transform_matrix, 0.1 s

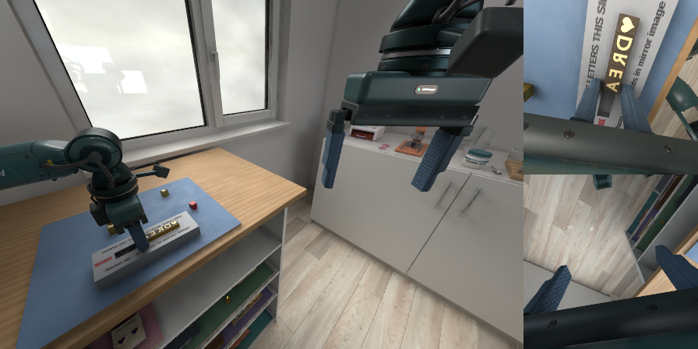R 327 -132 243, 0 0 -100, 0 100 0, 110. L 374 287 49, 1 1 -100, -69 -72 -1, 28. Base. Camera 120 5 358, 88 5 -48, 6 -100 0
right matrix: -1.000 0.000 0.000 0.327 0.000 1.000 0.002 -0.132 0.000 0.002 -1.000 0.243; gripper: 0.110
left matrix: 0.723 -0.691 0.005 0.374 -0.691 -0.723 0.006 0.287 0.000 -0.008 -1.000 0.049; gripper: 0.028
base: 0.000 0.000 0.000

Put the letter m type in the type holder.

left matrix: 0.723 -0.690 0.007 0.374 -0.690 -0.723 0.006 0.287 0.001 -0.009 -1.000 0.053
